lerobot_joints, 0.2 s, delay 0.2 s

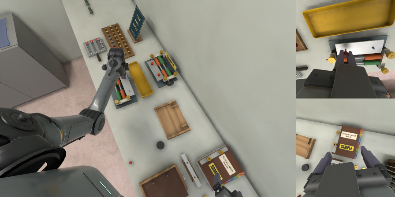R joints -34 -7 24 135 -43 -61 24, 331 -300 202, 57 0 -82, 0 -100 0, 94. L joints 12 6 26 78 14 -92 -83, 452 474 89, 0 0 -100, -68 -74 0, 15. Torso joints 595. Base. Head 42 69. Camera 202 37 902, 27 24 -93, 66 -75 0
{"right_j1.pos": -33.6, "right_j2.pos": -6.7, "right_j3.pos": 23.6, "right_j4.pos": 135.4, "right_j5.pos": -43.2, "right_j6.pos": -61.1, "right_j7.pos": 24.2, "right_grip.pos": 100, "left_j1.pos": 12.2, "left_j2.pos": 6.3, "left_j3.pos": 25.8, "left_j4.pos": 78.4, "left_j5.pos": 14.1, "left_j6.pos": -92.2, "left_j7.pos": -83.0, "left_grip.pos": 15, "t1.pos": 595.3, "forward.pos": 0.0, "left.pos": 0.0, "turn_left.pos": 0.0, "pan.pos": 41.5, "tilt.pos": 68.8}

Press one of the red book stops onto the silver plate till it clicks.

{"right_j1.pos": -33.6, "right_j2.pos": -6.7, "right_j3.pos": 23.6, "right_j4.pos": 135.4, "right_j5.pos": -43.2, "right_j6.pos": -61.1, "right_j7.pos": 24.2, "right_grip.pos": 100, "left_j1.pos": 12.1, "left_j2.pos": 6.2, "left_j3.pos": 26.0, "left_j4.pos": 78.0, "left_j5.pos": 14.0, "left_j6.pos": -91.5, "left_j7.pos": -83.1, "left_grip.pos": 0, "t1.pos": 595.3, "forward.pos": 0.1, "left.pos": 0.1, "turn_left.pos": 0.0, "pan.pos": 41.5, "tilt.pos": 68.8}
